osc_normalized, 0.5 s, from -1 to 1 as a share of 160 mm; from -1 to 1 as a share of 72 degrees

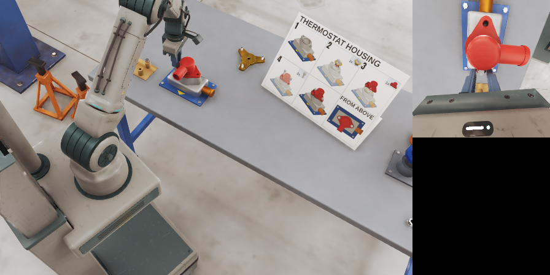R 526 222 110, 0 1 -100, -91 -42 0, 22. Base. Camera -93 -567 1144, 38 38 -84, 73 -68 2

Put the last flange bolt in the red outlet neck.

[-0.004, 0.015, 0.137, 0.000, 0.000, 0.000, 0.60, 0.000, 0.000, 0.000]
